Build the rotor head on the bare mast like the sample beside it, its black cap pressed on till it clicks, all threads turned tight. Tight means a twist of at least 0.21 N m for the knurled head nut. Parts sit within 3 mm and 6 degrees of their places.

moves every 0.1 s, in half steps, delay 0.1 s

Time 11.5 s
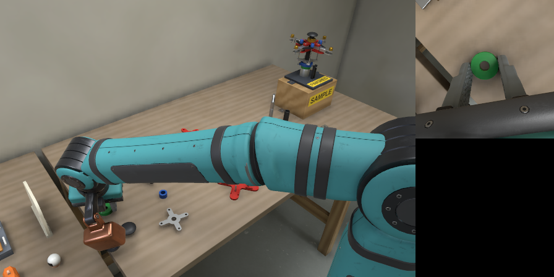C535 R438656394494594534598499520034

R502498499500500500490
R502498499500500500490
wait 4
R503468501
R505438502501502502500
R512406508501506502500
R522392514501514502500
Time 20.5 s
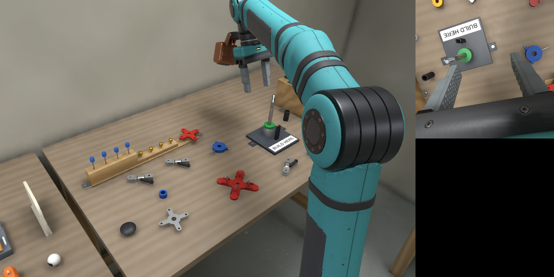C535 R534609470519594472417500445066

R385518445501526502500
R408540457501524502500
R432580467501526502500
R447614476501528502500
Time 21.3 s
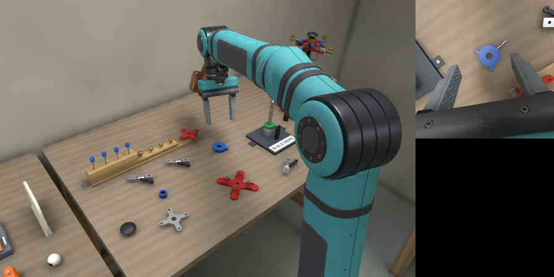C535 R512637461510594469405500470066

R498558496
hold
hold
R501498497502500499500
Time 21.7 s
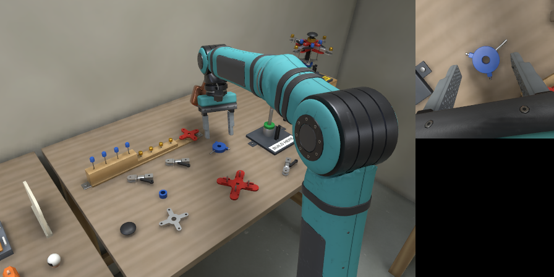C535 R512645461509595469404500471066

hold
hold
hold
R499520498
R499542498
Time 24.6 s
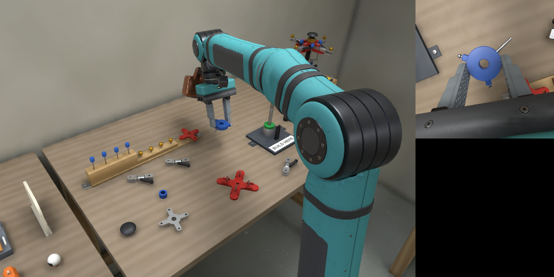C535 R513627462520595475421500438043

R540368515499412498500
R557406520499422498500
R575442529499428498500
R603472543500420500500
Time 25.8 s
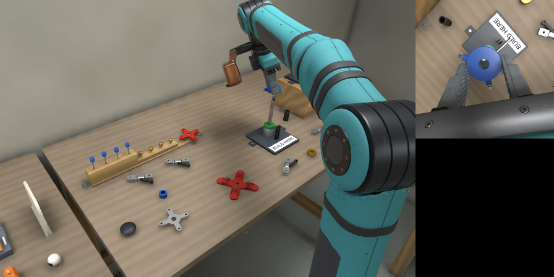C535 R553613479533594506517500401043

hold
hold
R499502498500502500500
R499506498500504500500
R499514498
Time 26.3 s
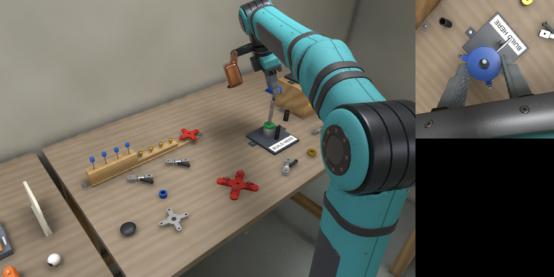C535 R553613479533594505516500401043

R501522497
R500532496
R500542496
R498540496
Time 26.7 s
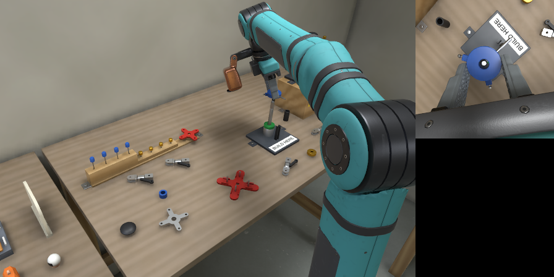C535 R553618479533594505515500401043

R499536498
R499536498
R501538497
R500538496
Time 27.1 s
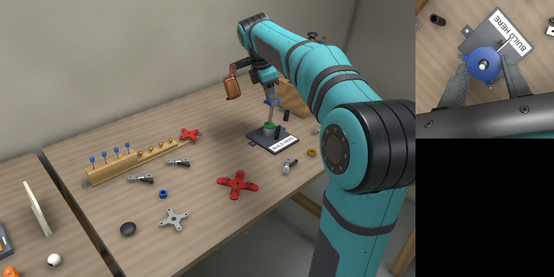C535 R553625479533594505515500401043

R500536496
R498542496
R498550496
R498556496
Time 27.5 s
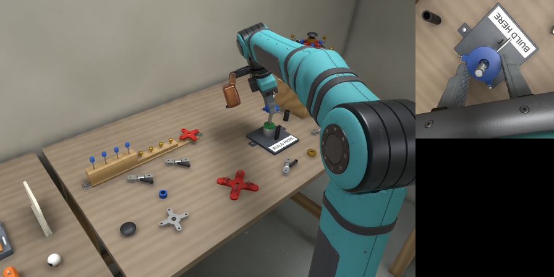C535 R553632479533594505516500401043

R500554496
R501546497
R499536498
R499526498
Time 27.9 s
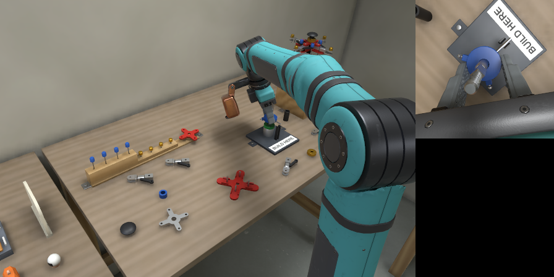C535 R553640479533594505516500401043

R498518496
hold
hold
hold
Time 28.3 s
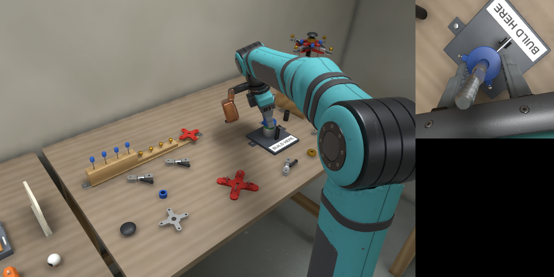C535 R553643479533594505516500401043

hold
R499498498500500500510
hold
hold
hold
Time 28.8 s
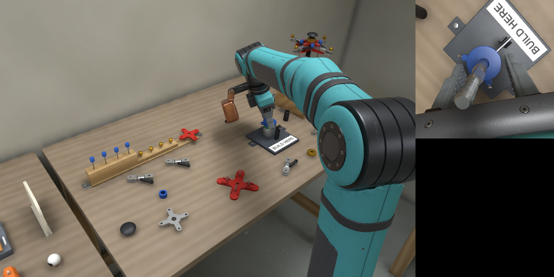C535 R553643479533594505516500401053

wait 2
R500474496
R500444496
R500400496
R499368498
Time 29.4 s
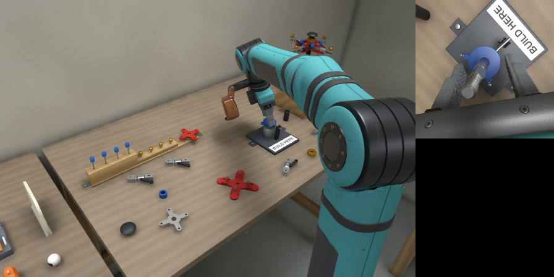C535 R553636479533594505516500401053

R499360498
R498372495500502500507
R484406474500504500500
R465438448500512500511
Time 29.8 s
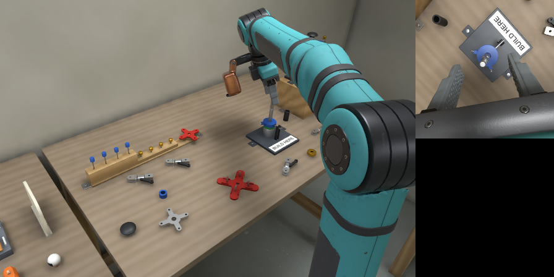C535 R552616478532595505515500401060

R438470412500532500500
R416492384500558500510
R404510372500586500500
R400518368500610500510
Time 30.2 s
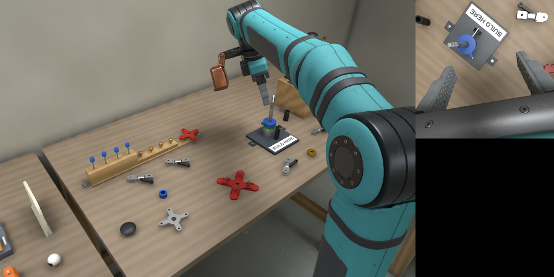C535 R541613463533595497489501401081

R403524369500624500500
R403524370498630501506
R405524370498630501500
R405526370498630501500
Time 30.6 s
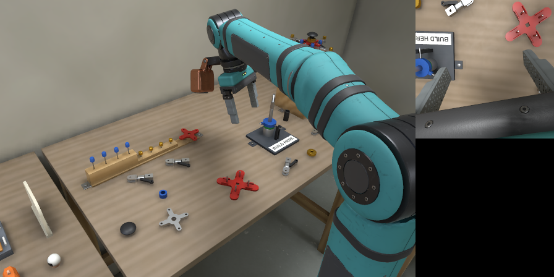C535 R525617442523595477428501430097

R405526370498630501500
R403526370498632501500
R404526372496632502500
R404528372497632503500
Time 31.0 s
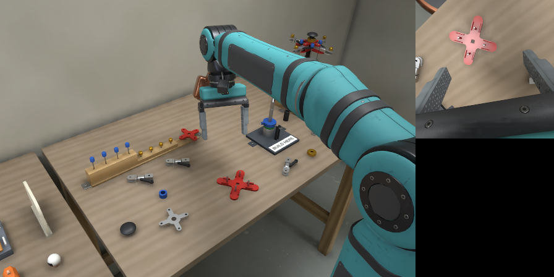C535 R510622422503594467400501495097

R404530372499632503500
R404536372499630503500
R406544376499622503500
R412556384499610503500
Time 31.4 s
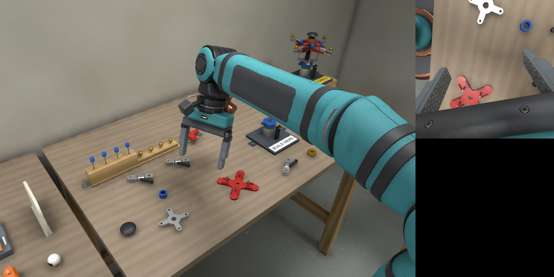C535 R495628402480594474421501562097

R425566398499584503500
R440574417499560503500
R459576444499534503500
R476570467501518502500
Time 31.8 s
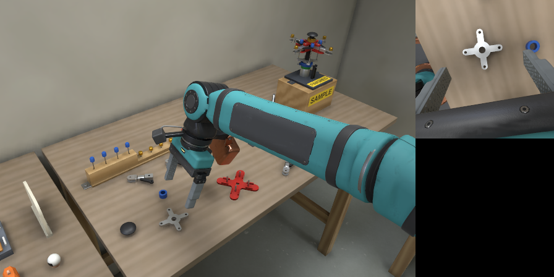C535 R484639387471594483452501587097

R489548485
hold
hold
R501500497
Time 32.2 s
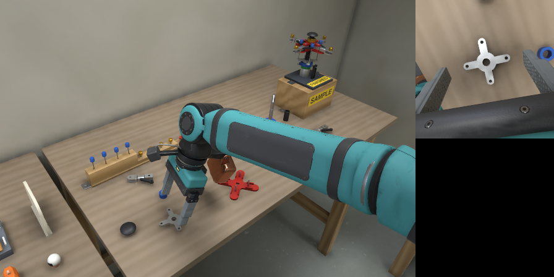C535 R482645386470594485454500589097

hold
hold
hold
R502498499
R503498501
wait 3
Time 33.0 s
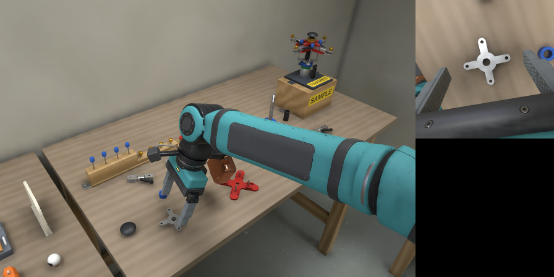C535 R482645386470594485454500589097

R502522499
R502544499
R502556499
R502550499
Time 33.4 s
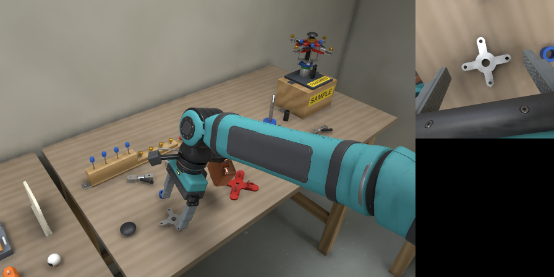C535 R482651386470594484454500589097

R504534498
R502522499
hold
R501504497
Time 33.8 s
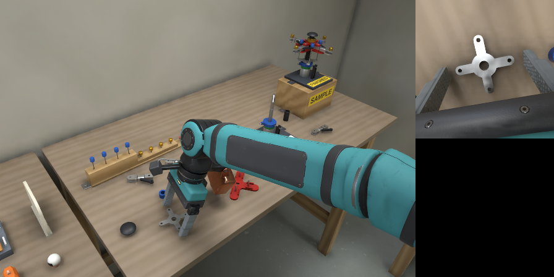C535 R483656386470594485454500589097

hold
R501498497500498500460
R502498499500498500460
R500498500500500500460
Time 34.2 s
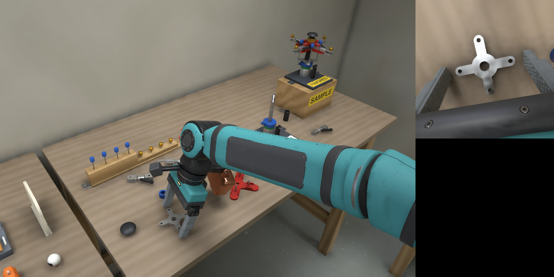C535 R483656386470594484454500589076

R502498499500500500460
R502498499500500500490
R502498499500500500490
R502498499501500502490
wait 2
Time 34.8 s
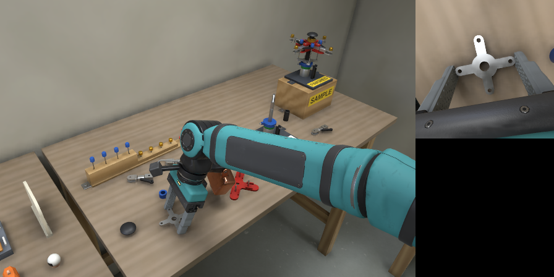C535 R483656386470594484454500589076

R499498498500500500500
hold
hold
R502498499
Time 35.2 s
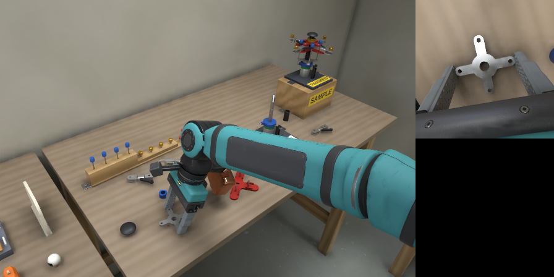C535 R482656386470594484454500589076

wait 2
R502468499
R503436501
R509404509500496500500
R517392518500492500500
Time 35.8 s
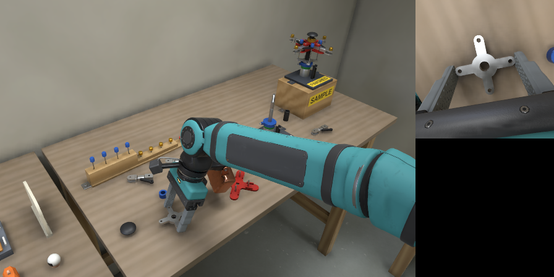C535 R483650386470594485454500589076

R528392533500486500500
R538398549500482500500
R551410564500476500500
R563420579500470500500
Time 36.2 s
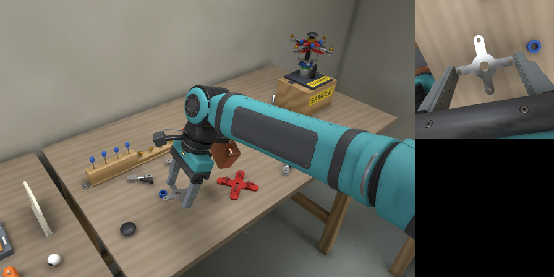C535 R487634392471594482447500585076

R576432595500464500500
R587442608500460500500
R595454621499456498500
R601464630499454498500
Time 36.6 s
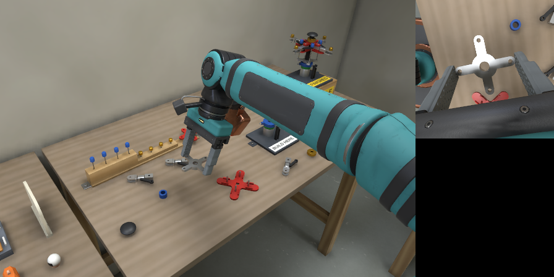C535 R499623407475594477432499573076

R605472634499452498500
R606474636500452500500
R608476635502452499500
R608474635502452499500
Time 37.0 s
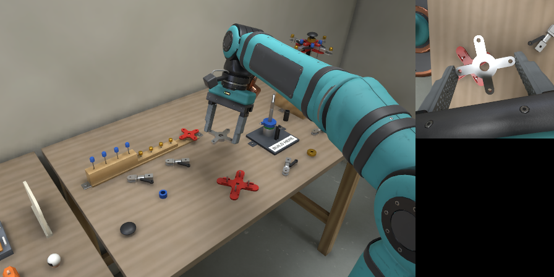C535 R515618429481594471415500553076

R608476635502452499500
R606476636499452498500
R607478638499454498500
R606480636499458498500
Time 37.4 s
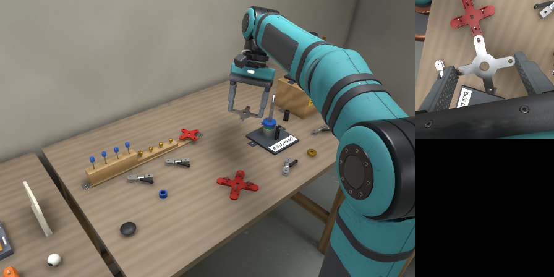C535 R532614451490594467404499529076

R604484631502466499500
R595488621502476499500
R577500597502486499500
R556508569
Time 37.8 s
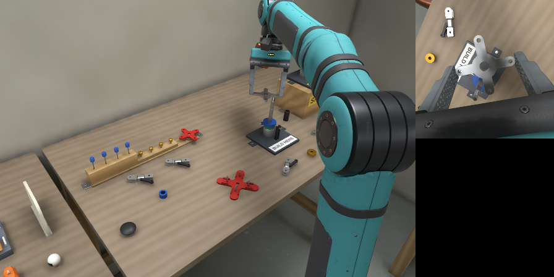C535 R549611472496594466401499511076

R531510539
hold
hold
hold
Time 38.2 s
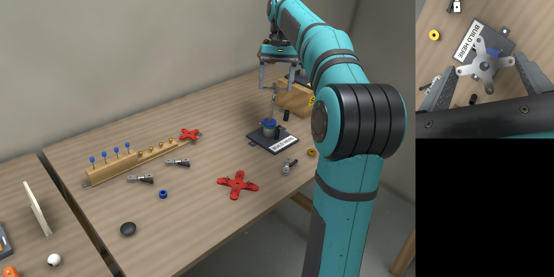C535 R554613479497594466400500509076

R499500498500498500500
hold
hold
hold
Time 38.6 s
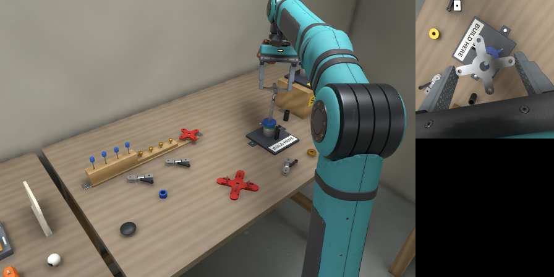C535 R554613479497594466400500508076

hold
R500496496
hold
R499496494
hold
R498496496
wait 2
R499502498
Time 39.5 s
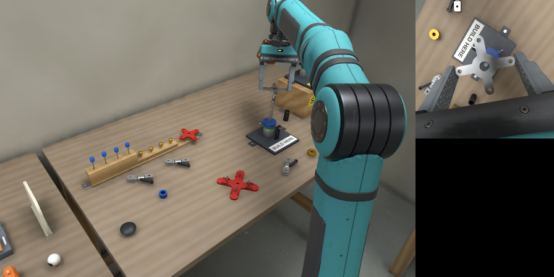C535 R554613479497594466400500508076

R499506498
R499514498
R499522498
R501532497
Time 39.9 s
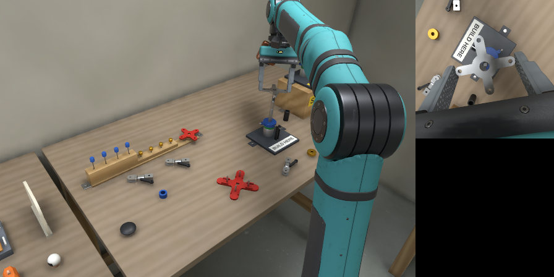C535 R554615479497594466400500508076

R501540497
R501540497
R499536498
R499536498
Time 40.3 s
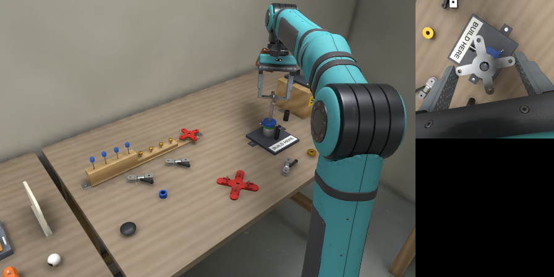C535 R554622479497594466400500508076

R498538496
R500538496
R500534496
R501540497
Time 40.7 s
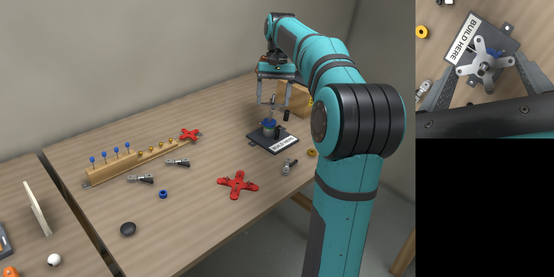C535 R554628479497594466400500508076

R499548498
R499554498
R499552498
R501538497
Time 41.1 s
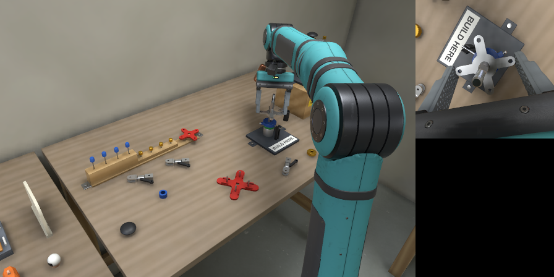C535 R554636479497594466400500508076

R501526497
R501512497
hold
hold
